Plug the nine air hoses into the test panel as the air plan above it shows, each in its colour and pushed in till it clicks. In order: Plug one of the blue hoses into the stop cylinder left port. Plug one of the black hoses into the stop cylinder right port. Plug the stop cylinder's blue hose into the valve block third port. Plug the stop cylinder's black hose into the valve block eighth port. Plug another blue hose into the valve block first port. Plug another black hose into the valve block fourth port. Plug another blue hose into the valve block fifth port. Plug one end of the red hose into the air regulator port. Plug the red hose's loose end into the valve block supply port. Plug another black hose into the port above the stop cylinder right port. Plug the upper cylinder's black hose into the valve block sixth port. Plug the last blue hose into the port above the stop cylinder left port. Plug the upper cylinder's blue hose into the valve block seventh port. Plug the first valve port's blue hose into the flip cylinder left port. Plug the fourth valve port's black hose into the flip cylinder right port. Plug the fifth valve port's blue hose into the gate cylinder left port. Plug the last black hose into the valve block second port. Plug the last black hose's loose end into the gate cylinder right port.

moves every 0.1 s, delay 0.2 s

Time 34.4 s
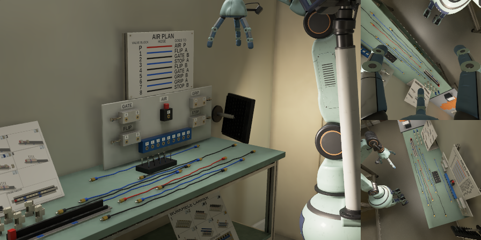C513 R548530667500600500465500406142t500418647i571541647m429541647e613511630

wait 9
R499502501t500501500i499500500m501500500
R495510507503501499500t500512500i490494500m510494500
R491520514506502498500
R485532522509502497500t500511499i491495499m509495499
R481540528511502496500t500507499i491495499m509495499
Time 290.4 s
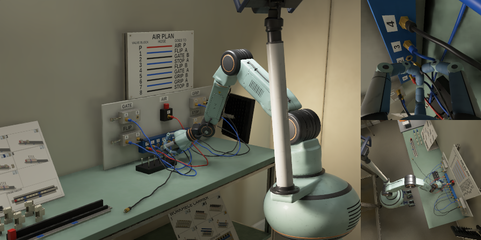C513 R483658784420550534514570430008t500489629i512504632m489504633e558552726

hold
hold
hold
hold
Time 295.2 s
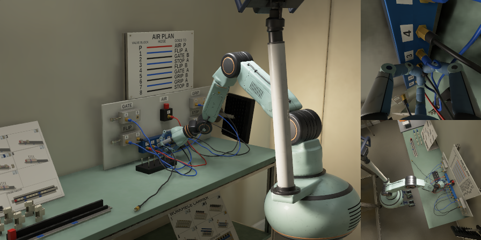C513 R479655790419549532516572432005t500494628i511506633m488506633e558555728

Rt500509493i475487478m525487478
hold
hold
Rt500511492i475487477m526487477
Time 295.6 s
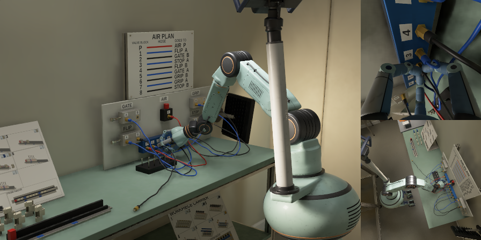C513 R479655790419548532516572432005t500493629i511505634m489505634e558554728

hold
hold
hold
hold
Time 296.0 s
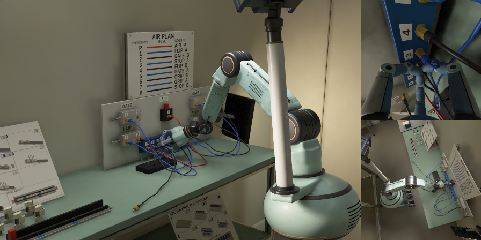C513 R480655790418548532516572432005t500493630i511504634m489504635e558554728

hold
hold
hold
hold
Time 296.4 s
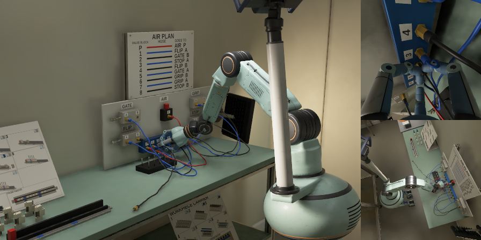C513 R480655790418548532516572432005t500493630i511504635m489504635e558554728

hold
hold
hold
hold
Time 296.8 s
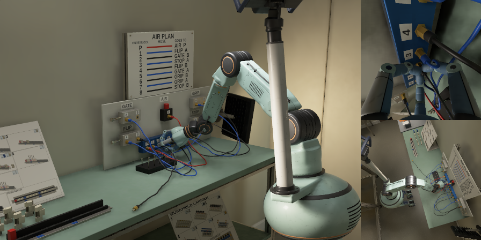C513 R480655790418548532516572432005t500493630i511504635m489504635e558554728

hold
hold
hold
hold
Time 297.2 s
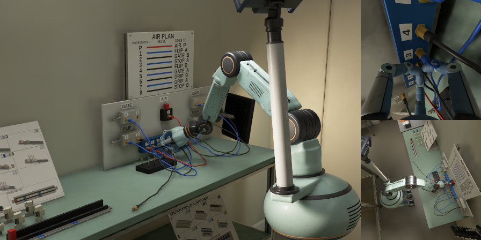C513 R480655790418548532516572432005t500493630i511504635m489504635e558554728

hold
hold
hold
hold
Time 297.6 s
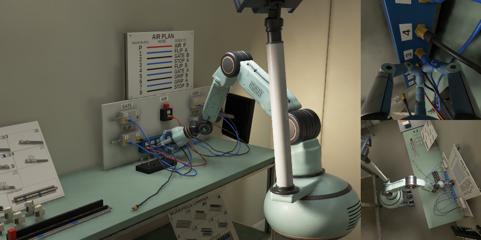C513 R480655790418548532516572432005t500493630i511504635m489504635e558554728

hold
hold
hold
hold
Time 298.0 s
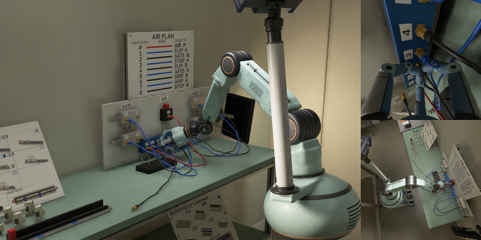C513 R480655790418548532516572432005t500493630i511504635m489504635e558554728

hold
hold
hold
hold
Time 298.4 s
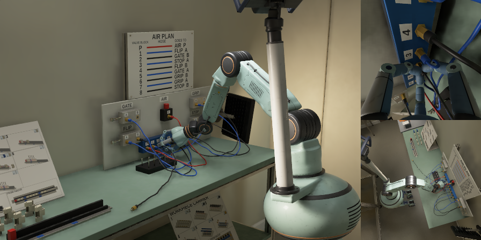C513 R480655790418548532516572432005t500493630i511504635m489504635e558554728

hold
hold
hold
R500500500
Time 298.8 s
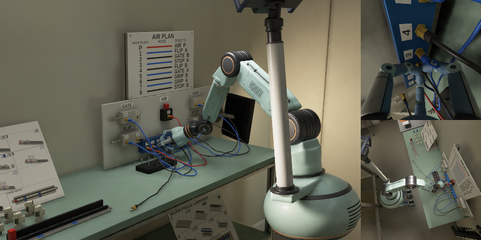C513 R480655790418548532516572432005t500493630i511504635m489504635e558554728

hold
R500500501
hold
R500500500
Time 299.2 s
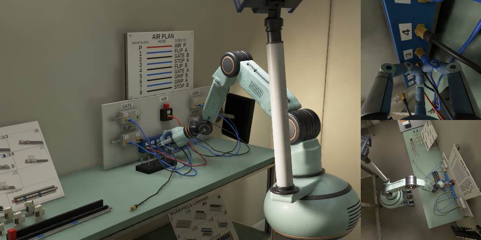C513 R480655789418548532516572432005t500493630i511504635m489504635e558554728

hold
Rt500512491i474487476m527487476
hold
Rt500511491m526488476
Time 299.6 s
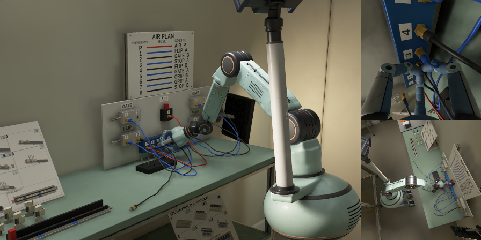C513 R480655789418548532516572432005t500493630i511504635m489504635e558554728

R499499502t500506494i482492483m518492483
R499498503t500495500i496500493m504500493
Rt500489502i505505497m495506497
Rt500487503i506506498m494507498
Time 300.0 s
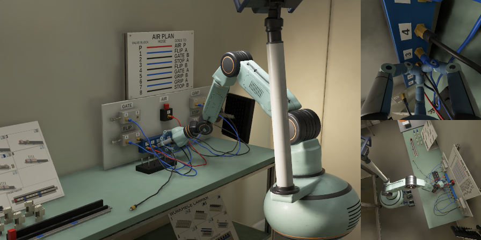C513 R480655789419548532516572432005t500492630i511504635m489504635e558554728

R500498502t500487505i507506500m494507500
Rt500488504i506504500
Rt500489504m499501500
Rt500489504i503501501m501499500
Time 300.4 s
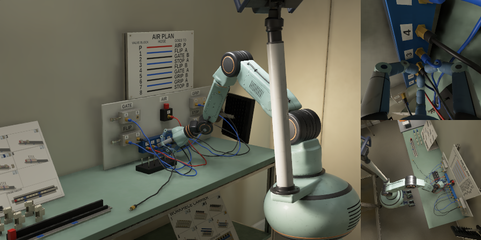C513 R480655789418548533515572432018t500485630i515510632m484510632e558554728

Rt500489505m501499500
R499498503500499499500t500488505
R504494501500498498500t500488506i501499501
R510488497501496496500
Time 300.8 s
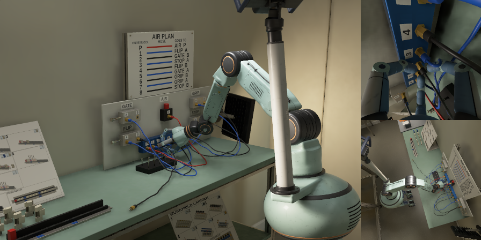C513 R480655789418548533515572433023t500483630i518512632m483510632e558554728

R521483486502493494500t500498501
R530477474502491493500t500506498i500497500
R533477462502490493500t500508497i499498500
R531479455501489492500t500507498i498499500
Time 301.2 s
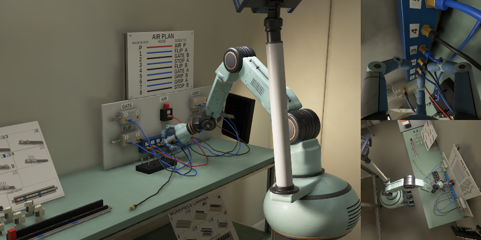C513 R485650787419551530522573435031t500472636i519512633m483510632e562548726

R529480451500488492500
R525482448501487493500
R518485445502484493500
R509487442502482494500
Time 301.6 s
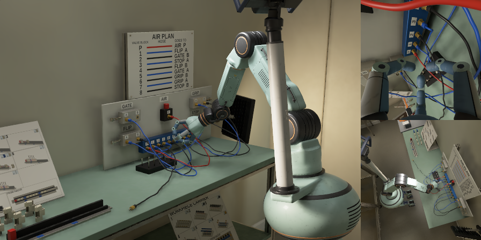C513 R498641769421559519539571442024t500480633i518510633m483510632e571532715

R500491442502480495500
R492495441503477495500
R485498443503476495500
R481499443503475496500
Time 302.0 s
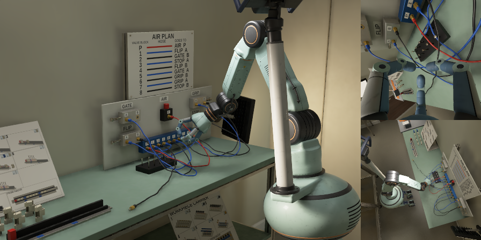C513 R503636744424565503558569457024t500480633i517510633m483510632e577523702

R477500443504474498500
R476502444504474498500
R475502445504473499500
R475502444505473500500
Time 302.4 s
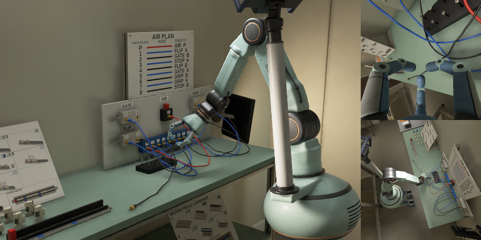C513 R496635719431570481572567485024t500480633i517510633m483510632e574521696

R475502444506473500500
R475502444506473501500
R475503443506473502500
R476504445507474502500
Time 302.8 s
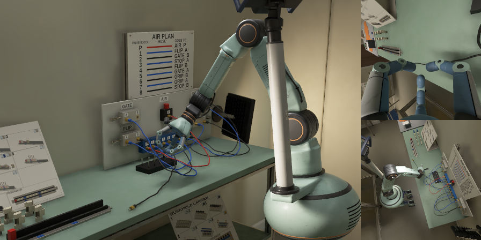C513 R485636695443573462573566519024t500480633i517510633m483510632e567523691

R477507444507474502500
R478511445507474502500
R481518447507475502500
R485526450507476501500
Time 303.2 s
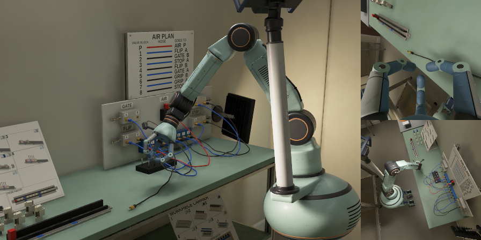C513 R475638671459577451557563553024t500480633i517510633m483510632e557527686

R489532458506479499500
R493534466505483498500
R496526478504489499500
R498517488502493500500
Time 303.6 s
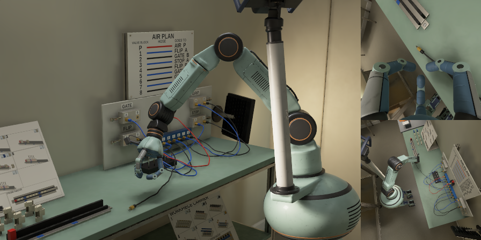C513 R469649649478583448533557576024t500480633i517510633m483510632e543536678

R499508495501497500500
hold
hold
hold
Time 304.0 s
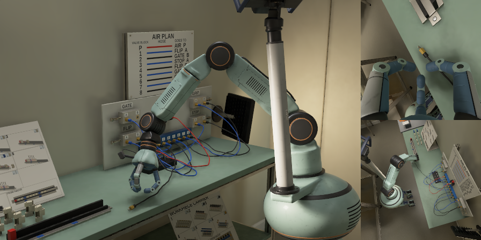C513 R467657643485585449525553581024t500480633i517510633m483510632e537542675

hold
hold
R501499500
hold
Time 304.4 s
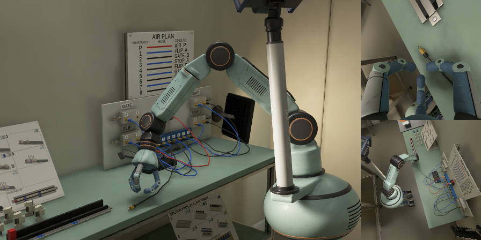C513 R467657643485585449525553581024t500480633i517510633m483510632e537542675

hold
hold
hold
hold
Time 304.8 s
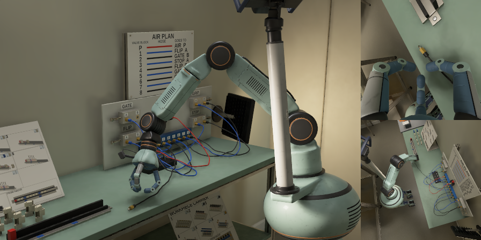C513 R468657643485585449525553581024t500480633i517510633m483510632e537541675

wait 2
R497504498500503500500
R494510496500507500500
R491516493500510500500
R490519491500512500500
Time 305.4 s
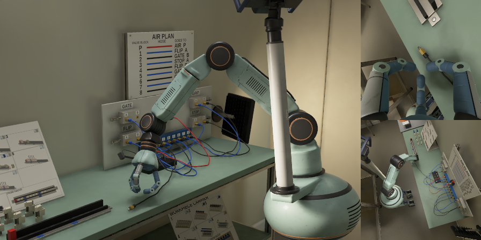C513 R467658642483585450527553580024t500480633i517510633m483510632e537542675

R491519492500510500500
R493518494500507500500
R495514496500504501500
R498509497t500504500i495497500m504497500
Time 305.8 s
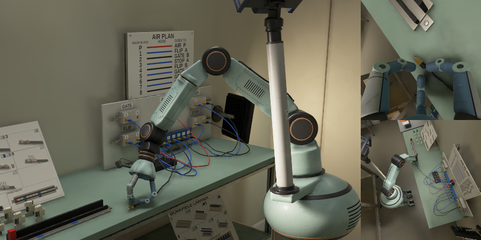C513 R463666639476585453539553575024t500480633i517510633m483510632e533546672

R500504498
R501504499t500504499
R500504499i495499500m504498500
R500505499t500499500i495499500m504499500
